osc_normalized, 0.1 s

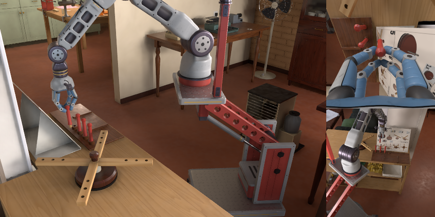R 829 177 942, 0 0 -100, 80 60 0, 11, tips 19 -13 146, 18 14 146, -18 6 147, -18 -5 147. Base. Camera 471 1413 1548, -6 -89 -45, -100 6 1

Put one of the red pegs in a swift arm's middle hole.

[-0.045, 0.143, 0.004, 0.000, 0.000, 0.000, 1.00, 0.000, 0.000, 0.000, 0.000, 0.000, 0.000, 0.000, 0.000, 0.000, 0.000, 0.000, 0.000, 0.000, 0.000, 0.000]
